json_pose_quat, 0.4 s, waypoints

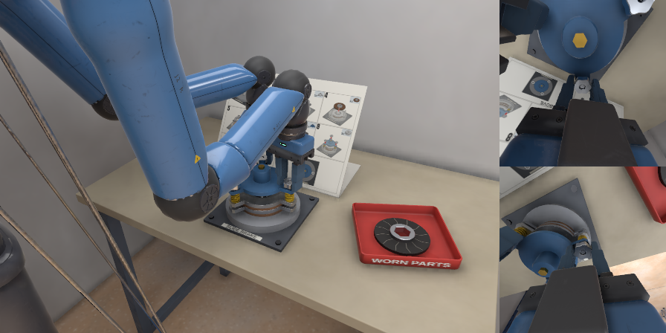R 446 -189 117, -1 0 -100, -7 -100 0, 33. L 498 -68 118, 0 0 -100, -42 91 0, 33. Base. Camera -140 -574 586, 65 56 -52, 63 -77 -4
{"right": {"position": [0.446, -0.189, 0.117], "rotation": [0.000, -0.999, 0.035, 0.004], "gripper": 0.033}, "left": {"position": [0.498, -0.068, 0.118], "rotation": [0.000, -0.216, 0.976, -0.001], "gripper": 0.033}, "base": [0.000, 0.000, 0.000]}

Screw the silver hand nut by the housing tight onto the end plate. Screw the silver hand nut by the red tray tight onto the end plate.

{"right": {"position": [0.449, -0.189, 0.118], "rotation": [0.001, -0.910, 0.415, 0.001], "gripper": 0.045}, "left": {"rotation": [0.000, 0.169, 0.986, -0.001], "gripper": 0.045}, "base": [0.000, 0.000, -0.001]}
